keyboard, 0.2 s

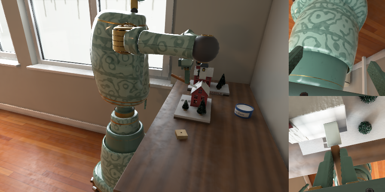R 229 325 917, 8 100 -3, -34 0 -94, 13. L -46 696 1309, -6 82 -57, 100 1 -9, 110. Base. Camera 1323, 1 41 91, 100 -1 0

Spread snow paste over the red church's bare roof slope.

R> a4 s6 x12
